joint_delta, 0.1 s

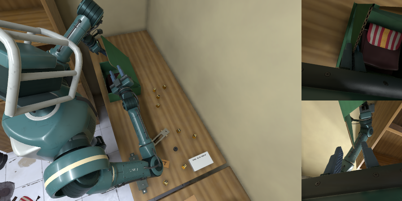R joints 49 14 -73 112 56 -11 -36, 336 207 317, 7 99 11, -82 12 -56, 41. L joints 126 11 124 118 101 62 48, 374 487 187, 55 -8 -83, -8 -100 5, 2. Torso joints 486. Base. Camera 164 -365 965, 32 43 -85, 87 -49 8

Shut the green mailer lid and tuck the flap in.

R498479502485490494499483 L497499501497498497504498 B500500500
